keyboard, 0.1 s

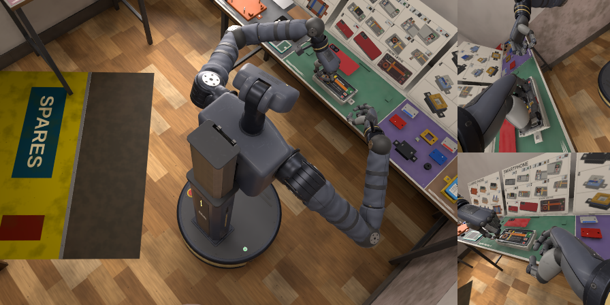R 515 1280 734, -55 62 56, 71 -1 71, 4, tips 18 33 107, 18 61 108, 6 44 74, -10 40 66, -21 39 60. L 423 1292 893, 4 100 -1, -71 3 70, 3, tips 18 -33 106, 18 -59 108, 6 -44 69, -10 -41 61, -21 -40 55. Base. Camera 2164, 3 92 40, 100 -4 0

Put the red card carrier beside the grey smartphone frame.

R> x1 L> a1 f11 s1 e1 x2
